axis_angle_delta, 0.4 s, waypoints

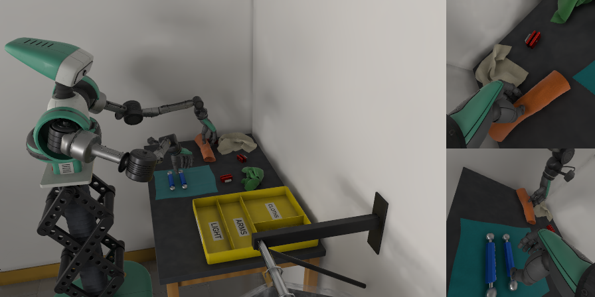R 434 62 81, -1 0 -100, 57 82 0, 45, tips 15 17 124, 21 77 125, 4 77 125, -12 77 121, -27 80 109. L 589 346 58, -39 0 -92, -92 2 39, 17, tips 14 -50 122, 21 -83 126, 4 -82 125, -13 -79 122, -27 -81 109. Base. Camera 329 -1633 1069, 16 87 -47, 98 -19 -3

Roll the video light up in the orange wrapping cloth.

right position: 0.1 0.0 0.0; rotation: 0.29 0.95 0.09 0.1; gripper: 4.5; thumb: 0.0 0.0 0.0; index: 0.0 0.0 0.0; middle: 0.0 0.0 0.0; ring: 0.0 0.0 0.0; little: 0.0 0.0 0.0
left position: 0.8 -0.3 -0.4; rotation: -0.01 0.98 -0.17 8.6; gripper: 0.4; thumb: 0.1 -0.2 -0.1; index: 0.0 0.3 -0.1; middle: 0.0 0.0 0.0; ring: 0.0 0.0 0.0; little: 0.0 0.0 0.0
base: 0.0 0.0 0.0
